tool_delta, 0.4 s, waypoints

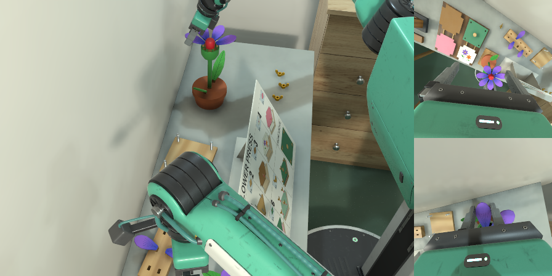R -48 883 1143, -41 90 12, 25 -1 97, 34. L -25 680 311, 0 100 0, -13 0 99, 110. Base. Camera 1143, 0 77 64, 100 0 0

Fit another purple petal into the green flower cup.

R500500499500500500515 L500500500500500500500 B500500500
